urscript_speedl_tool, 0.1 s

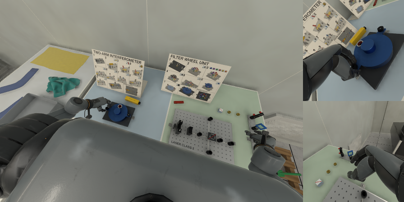R 566 586 108, 8 77 64, 99 0 -13, 29, tips 17 24 124, 26 69 125, 6 70 124, -13 41 67. L -336 690 306, -1 100 0, -66 -1 -75, 25, tips 17 -26 123, 25 -68 125, 6 -67 124, -13 -40 66. Base. Head 17 62. Camera 748, 0 88 47, 100 0 0

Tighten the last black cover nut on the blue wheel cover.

speedl(in_tool([0.000, 0.000, 0.000, 0.00, 0.00, 0.00]), a=5) # right
rq_move(178) # right
set_thumb([0.000, 0.000, 0.000]) # right
set_index([0.000, 0.000, 0.000]) # right
set_middle([0.000, 0.000, 0.000]) # right
set_ring([0.000, 0.000, 0.000]) # right
speedl(in_tool([0.011, -0.017, 0.002, -0.04, 0.02, -1.10]), a=5) # left
rq_move(188) # left
set_thumb([0.000, 0.000, 0.000]) # left
set_index([0.000, 0.000, 0.000]) # left
set_middle([0.000, 0.000, 0.000]) # left
set_ring([0.000, 0.000, 0.000]) # left
set_base([0.000, 0.000, 0.00])
set_head([0.00, 0.00])
